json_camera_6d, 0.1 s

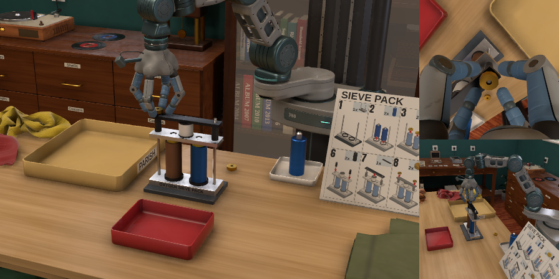R -136 -85 1597, -1 92 40, 31 -37 87, 43, tips 0 -31 157, 31 0 157, 0 31 157, -31 0 158. Base. Camera 777, 1 -92 -39
{"arm": {"position": [-0.136, -0.085, 1.597], "rotation": [-0.949, -0.135, 0.283, 0.314, -0.372, 0.874], "gripper": 0.043, "thumb": [0.000, -0.031, 0.157], "index": [0.031, 0.000, 0.157], "middle": [0.000, 0.031, 0.157], "ring": [-0.031, 0.000, 0.158]}, "base": [0.000, 0.000, 0.000]}

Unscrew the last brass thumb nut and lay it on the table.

{"arm": {"position": [-0.137, -0.085, 1.597], "rotation": [-0.951, -0.133, 0.278, 0.308, -0.373, 0.875], "gripper": 0.033, "thumb": [0.000, -0.027, 0.157], "index": [0.027, 0.000, 0.157], "middle": [0.000, 0.026, 0.157], "ring": [-0.025, 0.000, 0.157]}, "base": [0.000, 0.000, 0.000]}
